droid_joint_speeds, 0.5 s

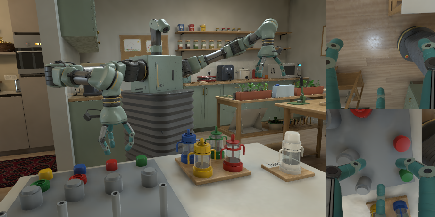R joints 67 88 -71 111 -124 102 64, 354 -503 116, 1 1 -100, -28 96 0, 64, tips 0 -39 147, 35 20 146, -34 20 146. L joints 118 47 -101 81 -119 129 -103, 526 338 336, 0 0 -100, 0 -100 0, 142, tips 0 82 147, 71 -41 147, -71 -41 147. Torso joints 319. Base. Camera 1006 -870 373, -72 67 -17, 68 73 -4

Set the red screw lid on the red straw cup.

[-0.20, 0.21, -0.14, -0.44, 0.31, -0.44, -0.92, 0.55, 0.000, 0.000, 0.000, 0.000, 0.000, 0.000, 0.000, 0.000, 0.000, 0.00, 0.00, 0.00, 0.00, 0.00, 0.00, 0.00, 0.00, 0.000, 0.000, 0.000, 0.000, 0.000, 0.000, 0.000, 0.000, 0.000, 0.000, 0.000, 0.000, 0.000]
